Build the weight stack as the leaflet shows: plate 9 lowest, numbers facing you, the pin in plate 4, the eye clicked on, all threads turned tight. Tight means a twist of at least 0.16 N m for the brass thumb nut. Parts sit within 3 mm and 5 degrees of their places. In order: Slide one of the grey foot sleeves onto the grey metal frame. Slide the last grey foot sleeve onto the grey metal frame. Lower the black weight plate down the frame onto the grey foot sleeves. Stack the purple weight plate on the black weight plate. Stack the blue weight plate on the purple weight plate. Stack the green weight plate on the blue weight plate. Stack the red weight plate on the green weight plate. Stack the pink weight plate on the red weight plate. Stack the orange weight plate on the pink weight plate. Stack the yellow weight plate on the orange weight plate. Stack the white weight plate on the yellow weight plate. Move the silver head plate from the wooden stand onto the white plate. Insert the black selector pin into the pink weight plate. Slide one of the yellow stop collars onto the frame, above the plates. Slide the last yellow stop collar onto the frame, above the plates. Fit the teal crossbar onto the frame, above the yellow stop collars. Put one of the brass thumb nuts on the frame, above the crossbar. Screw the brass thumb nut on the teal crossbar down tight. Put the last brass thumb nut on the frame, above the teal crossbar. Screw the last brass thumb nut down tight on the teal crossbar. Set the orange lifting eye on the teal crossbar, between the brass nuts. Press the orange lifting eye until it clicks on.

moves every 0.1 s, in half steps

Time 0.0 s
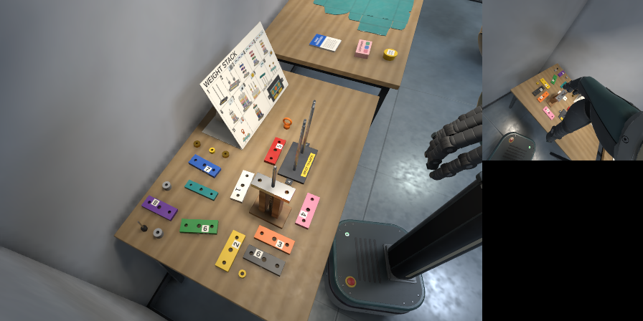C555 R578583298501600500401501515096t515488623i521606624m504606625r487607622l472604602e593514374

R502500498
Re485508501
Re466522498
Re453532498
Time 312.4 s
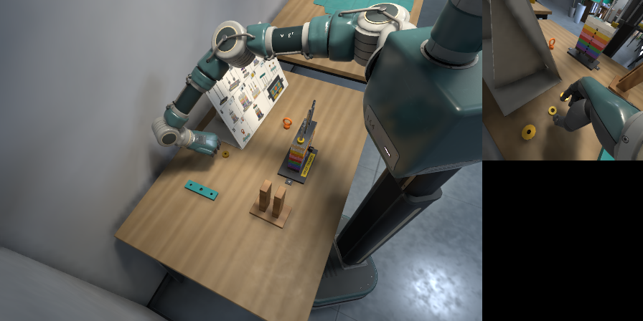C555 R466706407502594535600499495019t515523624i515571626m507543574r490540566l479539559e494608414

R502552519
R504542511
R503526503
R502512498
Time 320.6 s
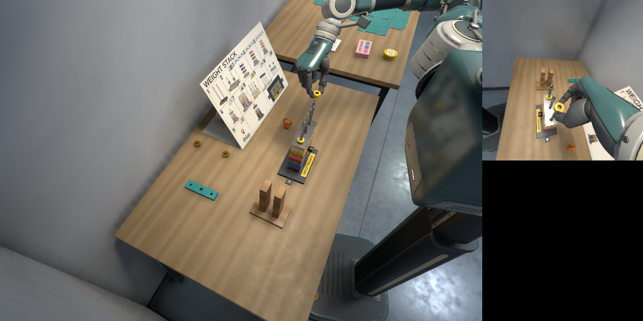C555 R551642404520593470416500446008t516530625i516561626m507544566r490542559l478541553e641593438

hold
hold
hold
Rt500506498l501499500
hold
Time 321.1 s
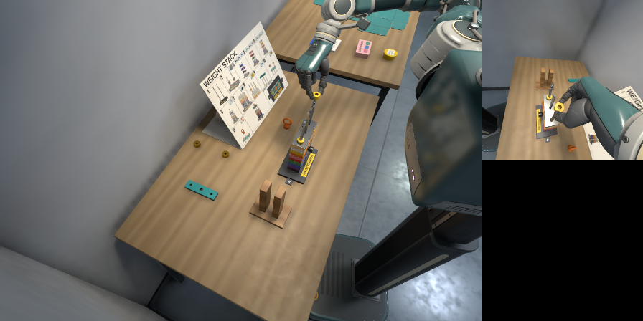C555 R551642403520593470416500446008t516530624i516561626m507544566r490542559l479540553e641593438

Rl501499500
hold
Rl501499501
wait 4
R500502498
R500506498502498500500
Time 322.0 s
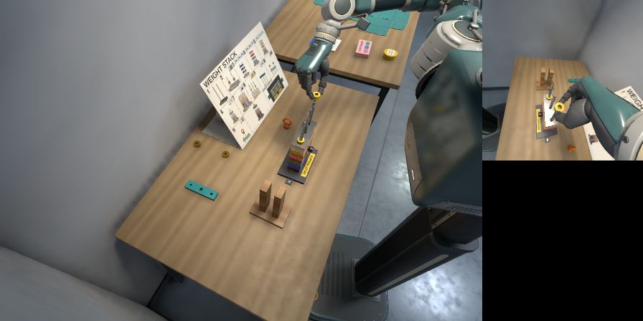C555 R551643403520594470416500446008t516530624i516561626m507544566r490541559l479539554e641593438

R500508498502498502500
R500508498
R500508498
R500510498
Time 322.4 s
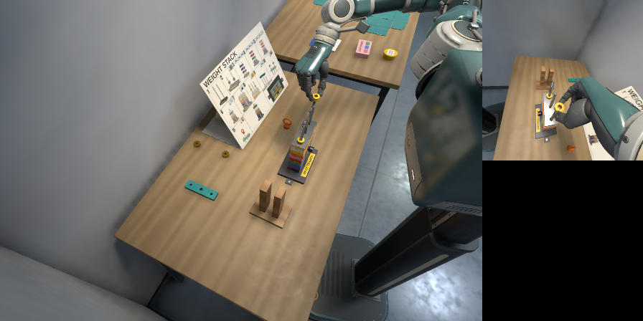C555 R551645404519594471416500445008t516530624i516561626m507544566r490541559l479539554e641592438

R498510498
R498508498
R501508496
R501508496
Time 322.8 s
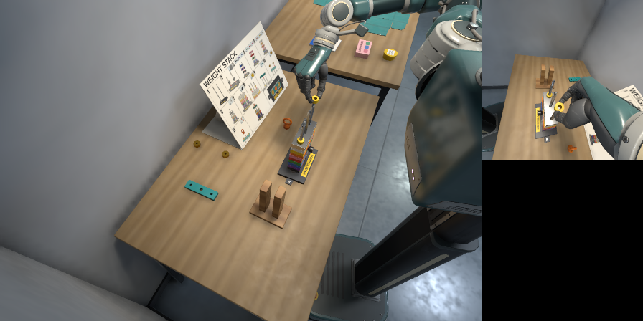C555 R551647403519594471416500445008t516530624i516561626m507544566r490541559l479539554e641592438

R500506498
hold
hold
hold
R501512496
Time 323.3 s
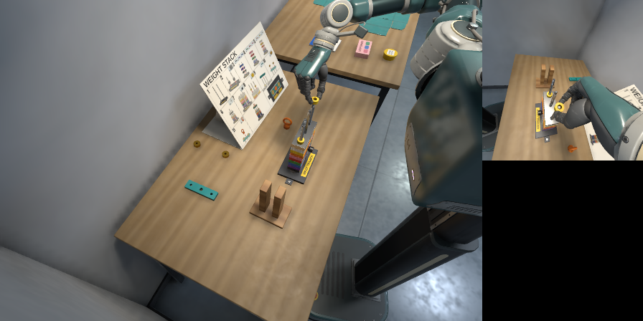C555 R551647404519594471416500445008t516530624i516561626m507544566r490541559l479539554e641592438

R500528498
R500542498
R500552498
R500556498e489506506
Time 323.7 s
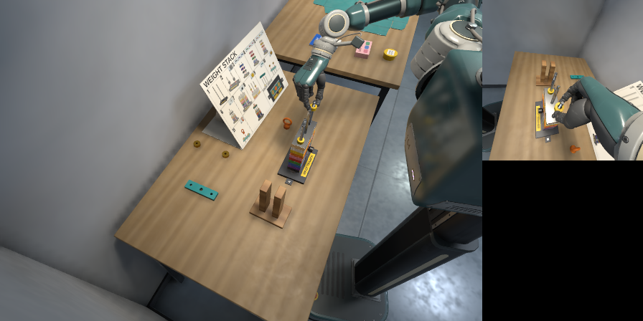C555 R551656404519594471416500445008t515530624i515562626m507544566r490541559l479539554e639591439

R500556498e488502508
R500554498e486498509
R500552498
R500538498
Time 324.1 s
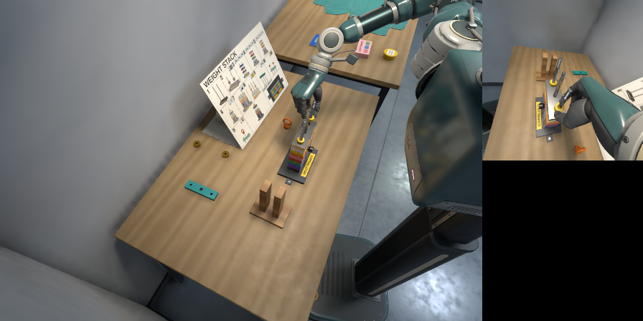C555 R551668404519594471416500445008t515530624i515562626m507544567r490541559l479539554e634591442

R500524498
hold
R500502498
hold
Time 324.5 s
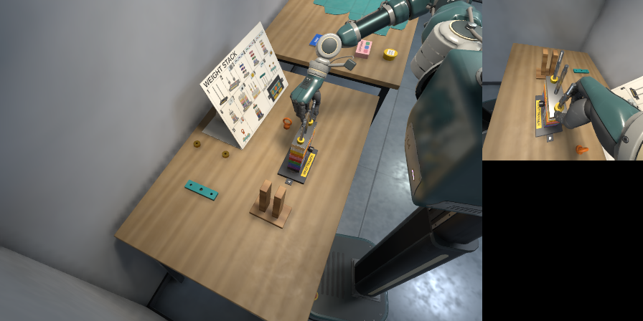C555 R551671404519594471416500445008t516530624i516562626m507544567r490541559l479539554e633591442

hold
Rt500503499i500497499
Rt500499500i500499500
Ri500501500
Rt500498500i500502500
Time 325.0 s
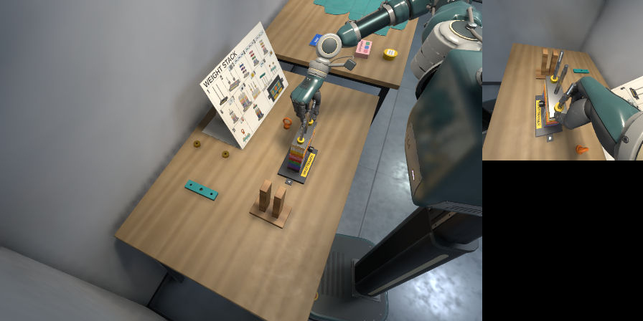C555 R551671404519594471416500445010t516529624i516562626m507544567r490541559l479539554e633591442

Rt500498500i500503500
Rt500497500i500503500
Rt500494500i500509500m500500502r500500502l500500502
Rt500496500i499510500m500499505
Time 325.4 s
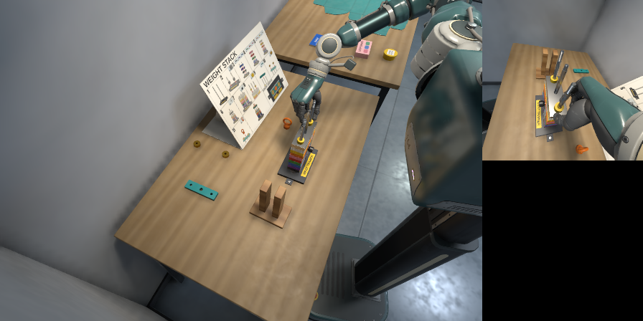C555 R551671404519594471416500445017t515524624i516568625m507544568r490541560l479538555e633591442

Ri499509500m499500505r500500502
Rm499500505r500500502l500500502
Rr500500502
Rr500500502l500500502
Rr500500502
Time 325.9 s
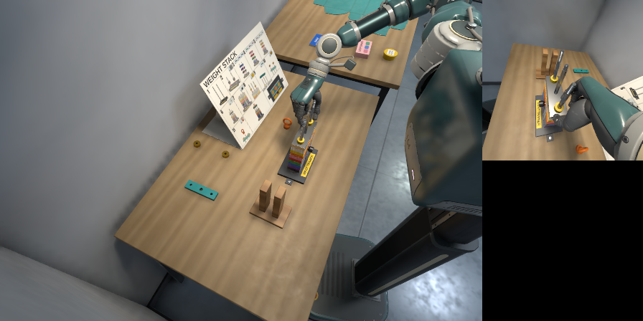C555 R551671404519594471416500445021t515523624i515575625m506543574r490541564l479538558e633591442

Ri500499500l500500501
Rr500499501l500501501
R500492498t500495500i500504500r500499501
R501478496r500499501
R501450496i500502500
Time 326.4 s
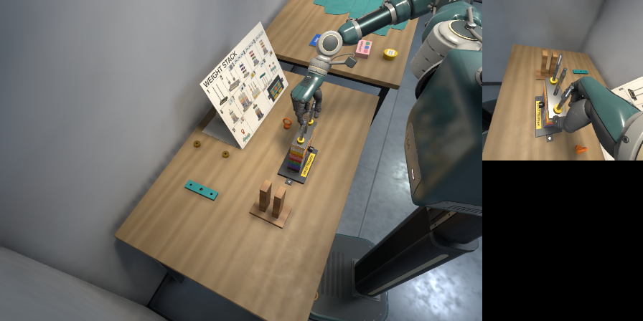C555 R551668404519594471416500445027t515519624i515578625m506544574r490540565l478539559e634591442

R500420498t500498500i500499500
R500402498e535510481
R501398496500500500500
R495408495
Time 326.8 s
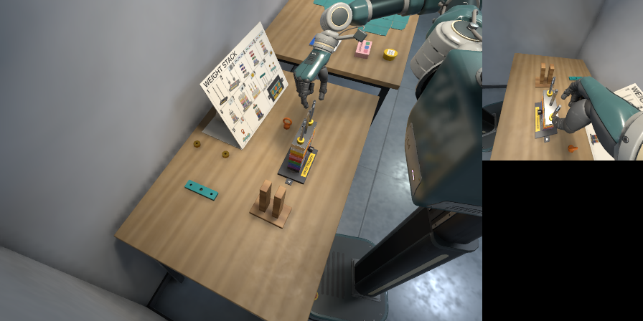C555 R551647404518594471416500445028t515518624i515577625m506544574r490540566l478539559e640592438

R488428491
R463454482500498500500
R427482469502496500500
R398506459505490503500
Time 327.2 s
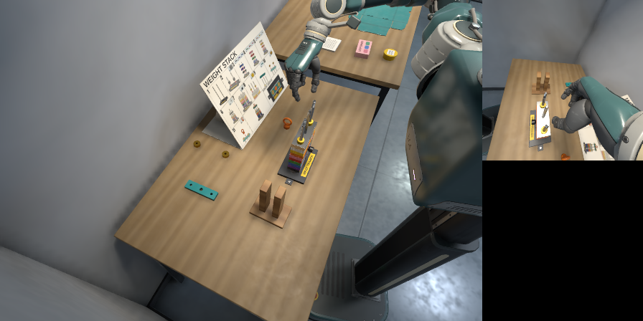C555 R540639399519594473418500443028t515518624i515577625m506544574r490540566l478539559e632591443

R384526452507486506500
R382538449509484506500
R385546448510482508500
R387554448510480510500
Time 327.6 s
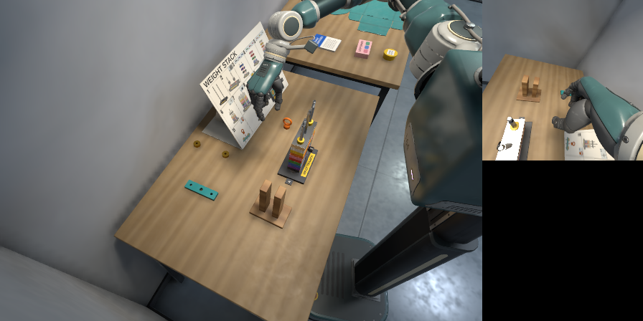C555 R514648389518597482426501433028t515518624i515577625m506544574r490540566l478539559e598586450

R390560449510480510500
R392562451510480510500e358500475
R393566454512480513500e365506460
R395572456512480513500e379524453
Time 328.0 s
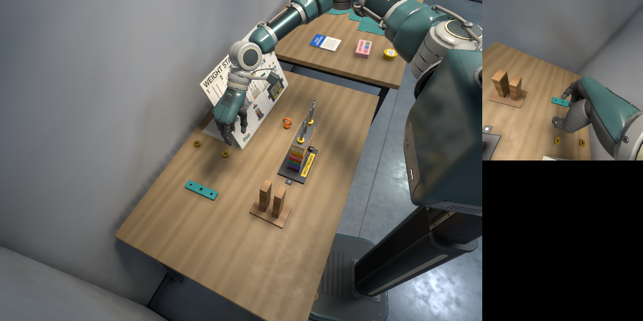C555 R490662379513599491437501422028t515518624i515577625m506544574r490540566l478539559e567587445

R401578456510480512500e391544445
R405582458507480514500e401556437
R410590462507480514500e415566432
R420592466508482512500e428570429
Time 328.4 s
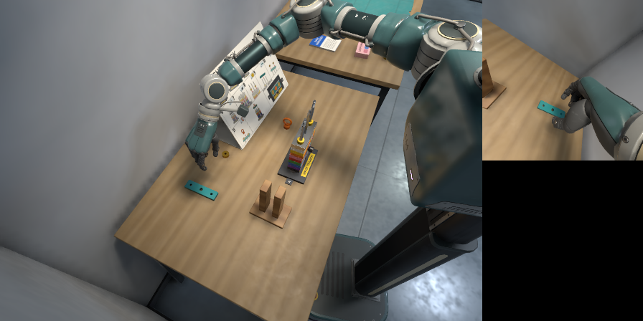C555 R469681370506600497450501413028t515518624i515577625m506544574r490540566l478539559e544598431

R434592473506486510500e444570430
R453584481505492507500
R474572490503496505500
R487556495
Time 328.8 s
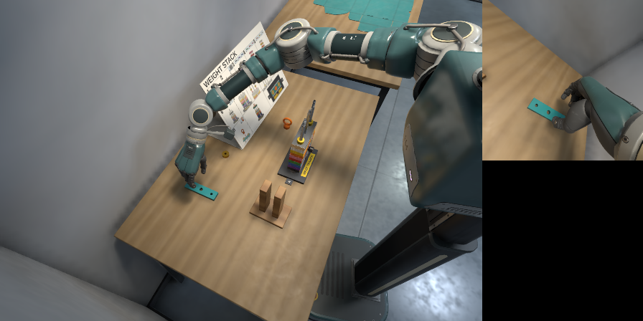C555 R460698366503600500455501411028t515518624i515577625m506544574r490540566l478539559e535611418

R496536499
R500520500
hold
hold
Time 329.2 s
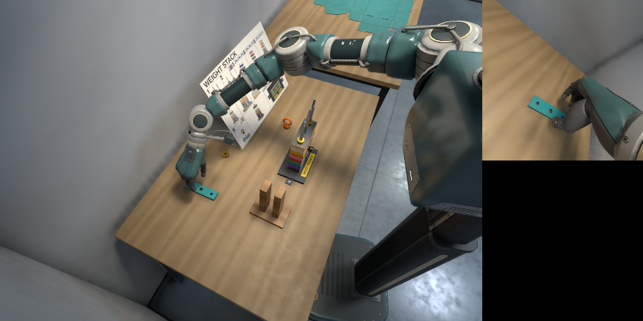C555 R459701367502600500455501411028t515518624i515577625m506544574r490540566l478539559e535615415

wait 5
R502498498
hold
hold
R502514498
R502530498500500502500
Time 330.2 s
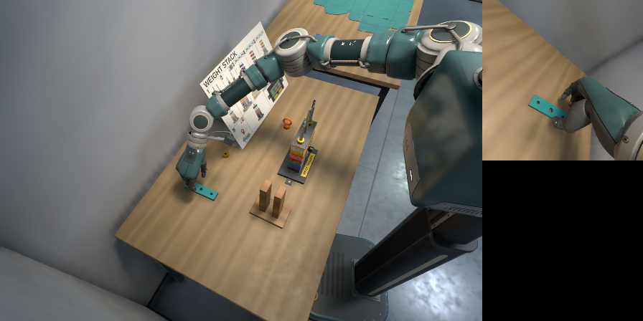C555 R459704367502600500455501411028t515518624i515577625m506544574r490540566l478539559e535616415

R503548497
R501554496e495536468
R501544496
R500526498
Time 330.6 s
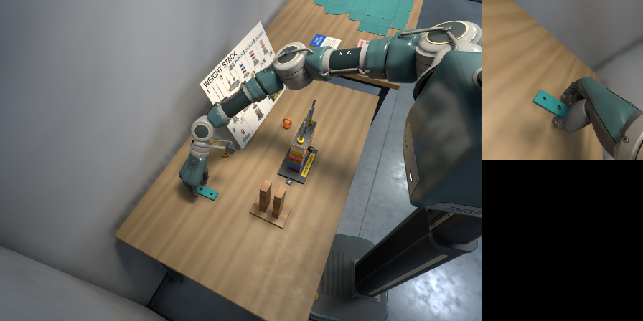C555 R459714367501600500455500411028t515518624i515577625m506544574r490540566l478539559e534623409

R502512498
hold
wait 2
Rt500505500i500495500
hold
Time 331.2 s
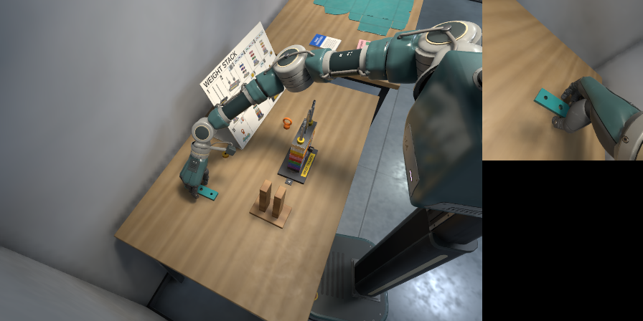C555 R459715367501600500455500411026t515519624i515575625m506544574r490540566l478539559e534624408

Ri500495500
Rt500504500i500495500
Ri500495500
Rt500503500i500495500
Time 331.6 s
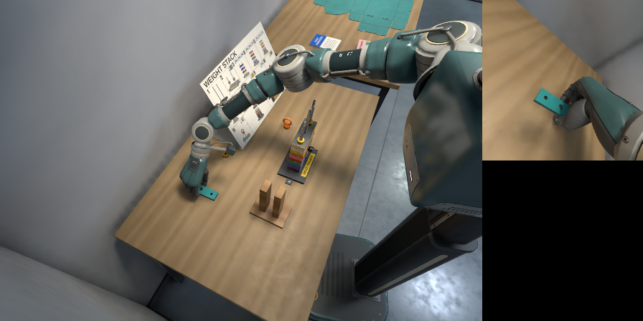C555 R459715367501600500455500411018t515524624i515570626m506544574r490540566l478539559e534624408

Rt500504500i499500500
R502498498t500502499i500497499
Rt500507498i501491498m500500498r500500499l501500499
Rt501512497i502485496m500500497r500500497l501500497
Rt501513497m500500497
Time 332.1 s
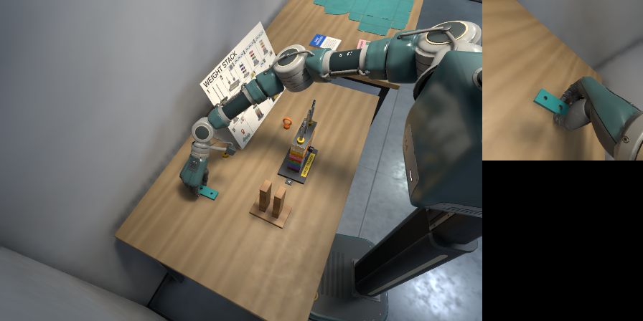C555 R459715367501600500455500411016t515525624i515567625m506544571r490540564l479539557e534624409

Rt501514497m500500497r500500497l501500497
Rm500500497r500500497
Rm500500497l500500498
Rm500500497r500500497l500500498
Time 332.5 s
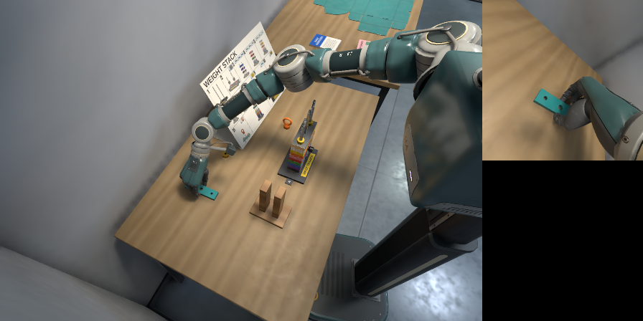C555 R459715367501600500455500411015t515525624i515567625m506544568r490540560l479539555e534624409

R500490498
R500476498m500500497r500501497l500501498
R508454500
R518428502500496500500
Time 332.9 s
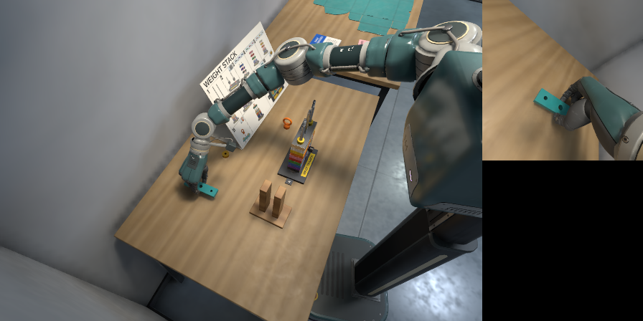C555 R460708367501600500455500411015t515525624i515567625m506544564r490541557l479540552e535621412

R535408510500488500500m500501498r499501499l500501499e518436559
R558398515500476500500e532428569
R575396521500464500500
R583398523500450500500r500502499l500501499
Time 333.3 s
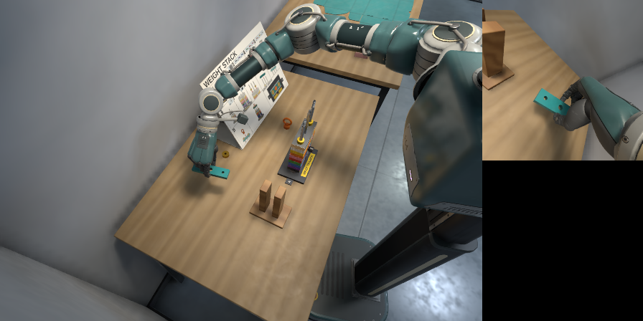C555 R473686371500600500475500403016t515525624i515567625m506545563r490541557l478541551e542607426

R587400523500444498500
R591404524500440498500e538454539
R593408525500440498500e539454535
R595410525500440498500e542462532
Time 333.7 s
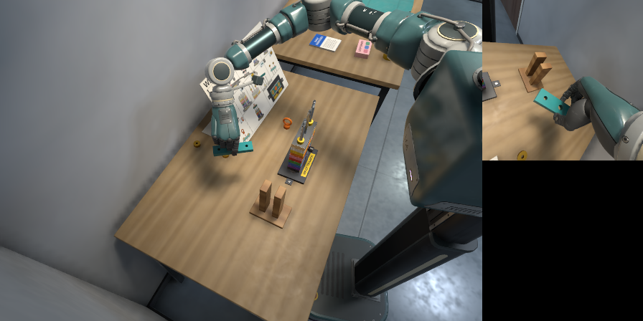C555 R492666377500600500518500402016t515525624i515567625m506545563r490543556l478542551e552597436

R598412528500440498500e541466528
R600414528500440498500e543464526
R602418529501440496500e546466525
R604422529501438496500e546470523
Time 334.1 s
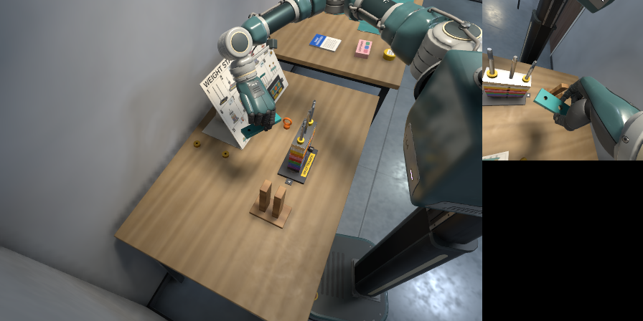C555 R514648384500600501559501419016t515525624i515567625m506545563r490543556l478542551e562589443

R606428530500440498500e551476520
R608434530500444498500e561482522
R604450529500452498500e562486518
R596472528501464496500
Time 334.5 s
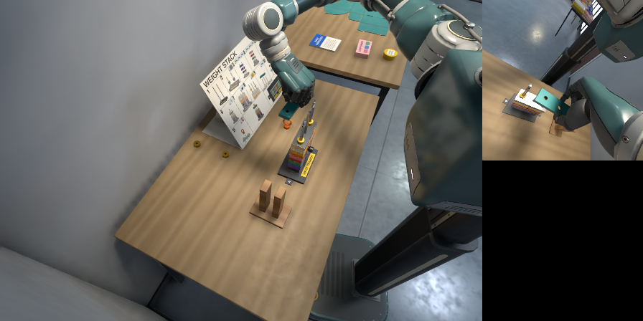C555 R536636391499600501585501447016t515525624i515567625m506545563r490543556l478542551e575584447

R579498522501476496500
R554522514498486498500
R529534506
R512530501500498498500
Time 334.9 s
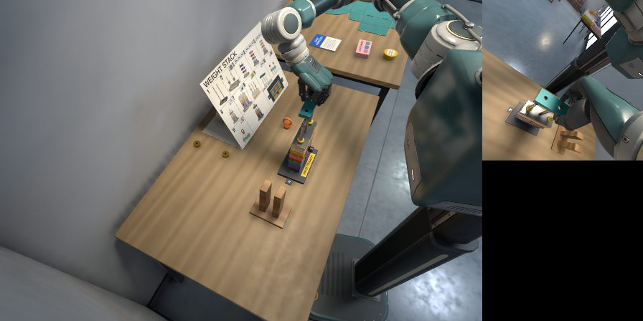C555 R546640394500600500589500455016t515525624i515567625m506545563r490543556l478542551e585586449

R505516497
R503506497
hold
hold
hold
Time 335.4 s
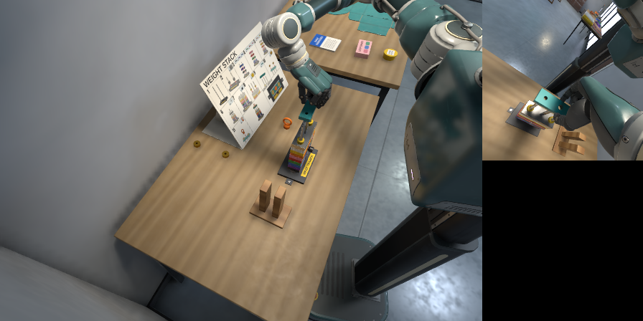C555 R547642394501600500589499455016t515525624i515567625m506545563r490543556l478542551e585586449

Rl501499501
hold
hold
Rl501499501
hold
Rl501499501
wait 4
R500504498
R500508498498500502500
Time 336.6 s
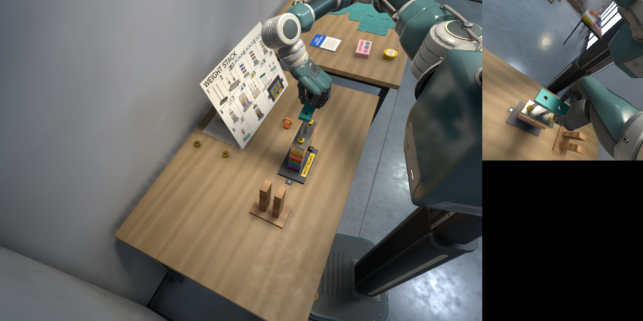C555 R546643394501600500589499455016t515525624i515567625m506545563r490543556l479540552e585587449

R503508497
R503508497
R503508497
R500508498
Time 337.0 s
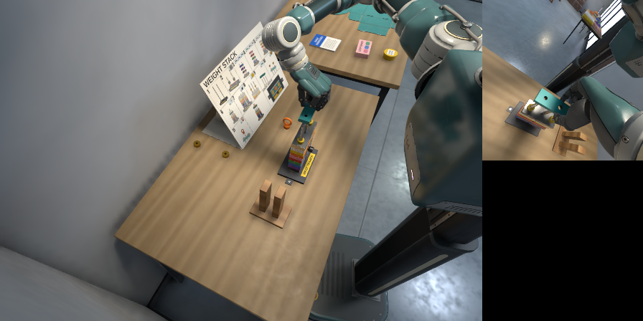C555 R547645394500600499589499455016t515525624i515567625m506545563r490543556l479540552e586587449

R500508498
R501508496
R501506496
R502504498
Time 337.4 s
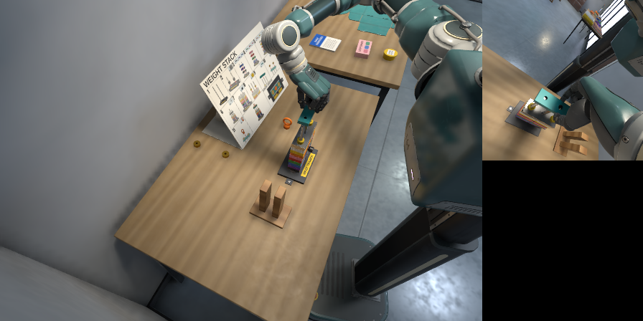C555 R546647394500600499589499455016t515525624i515567625m506545563r490543556l479540552e585588449

R502502498
hold
hold
R501510496
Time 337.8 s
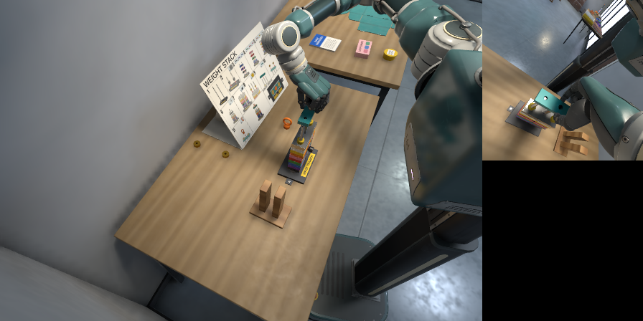C555 R547647394500600499589499455016t515525624i515567625m506545563r490543556l479540552e586588449

R501520496
R502522498
R502518498
R503510497
